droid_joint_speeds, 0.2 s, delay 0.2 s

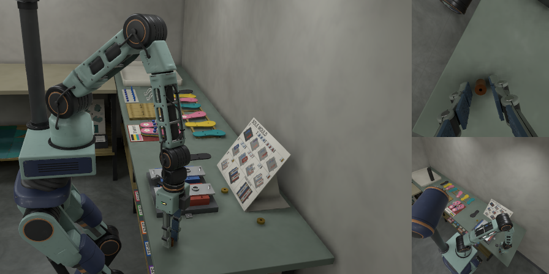R joints 36 43 -9 121 20 17 -18, 314 -283 764, 0 -1 -100, 71 71 -1, 31. Torso joints 351. Base. Camera 96 -1235 1559, 28 87 -41, 96 -27 8

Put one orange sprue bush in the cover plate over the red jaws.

[0.00, 0.00, 0.00, 0.00, 0.00, 0.00, 0.00, 0.94, 0.000, 0.000, 0.000, 0.00]
